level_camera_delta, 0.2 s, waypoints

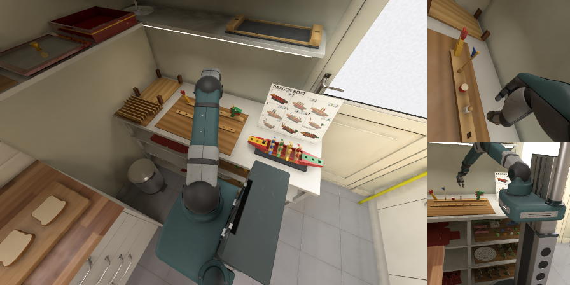R 3 688 887, 17 99 2, -17 0 99, 16, tips 15 25 125, 16 69 126, 6 43 74. Base. Head -65 55. Camera 1670, 0 82 57, 100 0 0

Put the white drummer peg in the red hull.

R489531498500498500502t500498500i500501500m500500500 B500500500
